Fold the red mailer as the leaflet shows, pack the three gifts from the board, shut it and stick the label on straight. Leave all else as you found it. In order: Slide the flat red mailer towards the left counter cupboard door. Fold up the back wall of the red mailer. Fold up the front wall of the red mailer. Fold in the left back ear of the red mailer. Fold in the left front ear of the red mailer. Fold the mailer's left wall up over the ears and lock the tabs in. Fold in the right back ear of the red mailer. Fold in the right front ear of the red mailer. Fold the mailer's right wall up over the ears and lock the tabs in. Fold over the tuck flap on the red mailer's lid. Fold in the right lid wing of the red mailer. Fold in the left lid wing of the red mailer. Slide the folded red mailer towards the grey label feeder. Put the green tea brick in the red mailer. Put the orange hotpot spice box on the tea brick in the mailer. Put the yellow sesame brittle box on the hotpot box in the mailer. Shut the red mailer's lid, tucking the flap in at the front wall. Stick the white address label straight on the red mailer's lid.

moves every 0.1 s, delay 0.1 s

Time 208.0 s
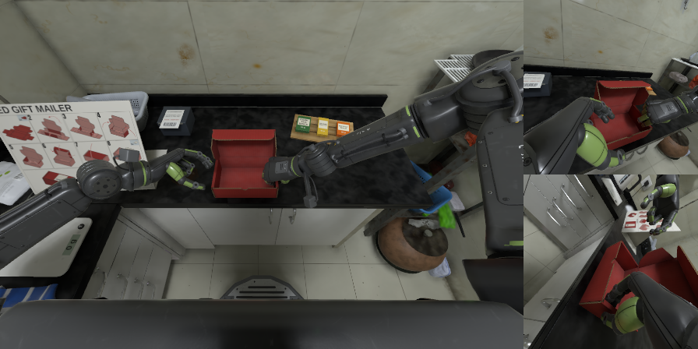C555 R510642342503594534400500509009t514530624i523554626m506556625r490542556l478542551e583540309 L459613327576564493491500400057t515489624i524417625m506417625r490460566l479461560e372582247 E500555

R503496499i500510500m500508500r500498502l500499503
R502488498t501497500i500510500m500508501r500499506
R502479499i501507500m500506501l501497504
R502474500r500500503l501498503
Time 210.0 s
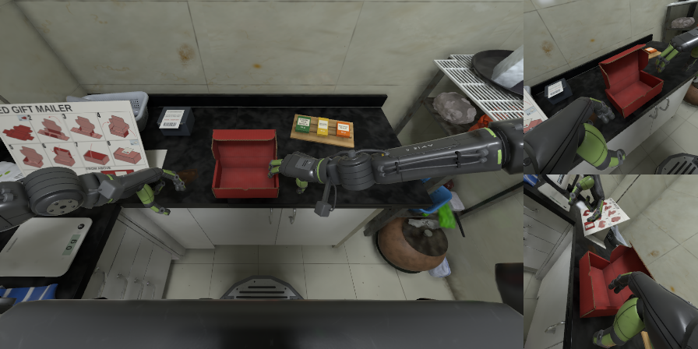C555 R518625330485596522420475554080t515499624i524594626m506594626r490540566l479539560e610547291 L437618309532594489475498403057t515489624i524417625m506417625r490460566l479461560e365543241 E500555

R518499495495516508500 L468506487502506517500
R518499495495516508500 L467506487502506517500
R518498495496516508500 L467506487502505518500
R518498496496515507500 L470506487502505516500
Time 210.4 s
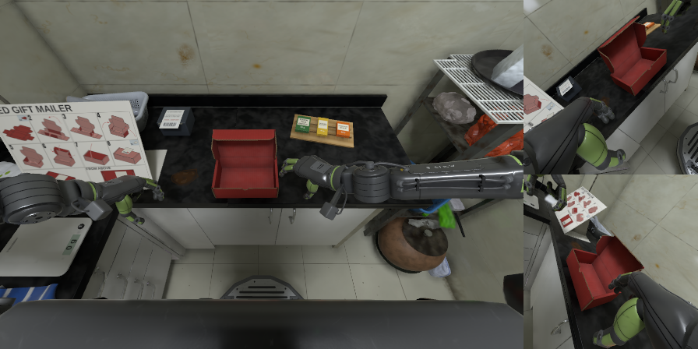C555 R525624328478596520439471573080t515499624i524594626m506594626r490540566l479539560e619554281 L421621304506599491468493406057t515489624i524417625m506417625r490460566l479461560e367529239 E500555

R518498495496515507500 L482503491501503510500
R518498495496516506500 L494500497
R519499494495517505500
R521499494495517504500
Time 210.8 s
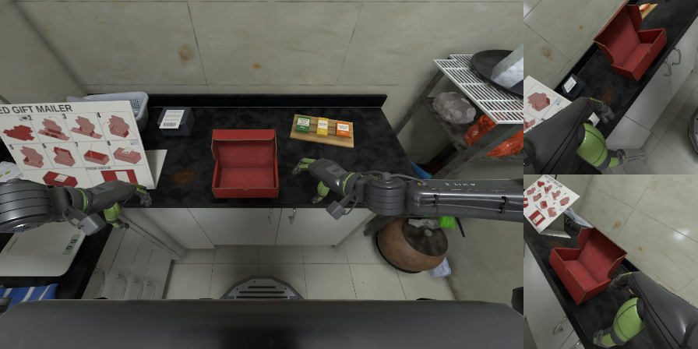C555 R533624326474595520461471587080t515499624i524594626m506594626r490540566l479539560e624558272 L416622302497600492466491406057t515489624i524417625m506417625r490460566l479461560e368526238 E500555

R522498494495517502500
R522498493494516501500e506495488
R522498494493515500500
R522498495491514498500
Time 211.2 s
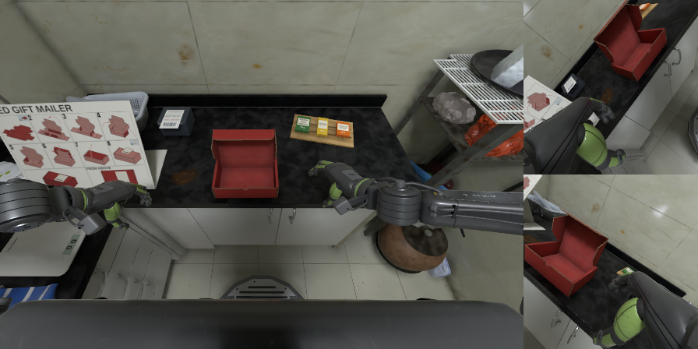C555 R543623324476596517484479596080t515499624i524594626m506594626r490540566l479539560e627556266 L416622302497600492466491406057t515489624i524417625m506417625r490460566l479461560e368526238 E500555

R522498495490512496500
R522497495489510493500
R521498495489509491500
R521498495490508490500
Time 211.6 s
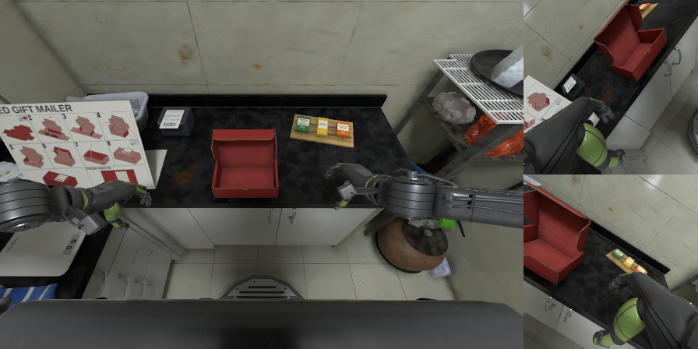C555 R553623321487599505500495600080t515499624i524594626m506594626r490540566l479539560e627553265 L416622302497600492466491406057t515489624i524417625m506417625r490460566l479461560e368526238 E500555

R521498495489507490500
R520498495489506491500
R512499497493503494500
hold
